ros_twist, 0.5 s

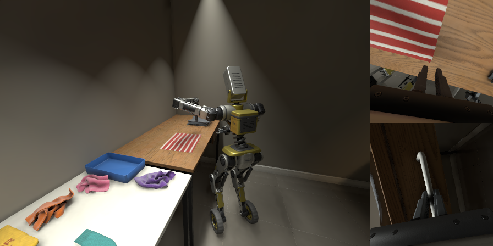R 641 -173 731, 75 55 -36, -22 -31 -92, 12. L 410 214 981, -4 -7 -100, 86 -51 0, 18. Base. Camera -1048 721 1430, 93 -24 -29, -26 -97 -3

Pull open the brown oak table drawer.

right_twist: {linear: {x: -0.024, y: -0.035, z: 0.000}, angular: {x: 0.00, y: 0.00, z: 0.00}}
right_gripper: {position: 0.000}
left_twist: {linear: {x: 0.000, y: 0.000, z: 0.000}, angular: {x: 0.00, y: 0.00, z: 0.00}}
left_gripper: {position: 0.018}
cmd_vel: {linear: {x: 0.000, y: 0.000}, angular: {z: 0.002}}
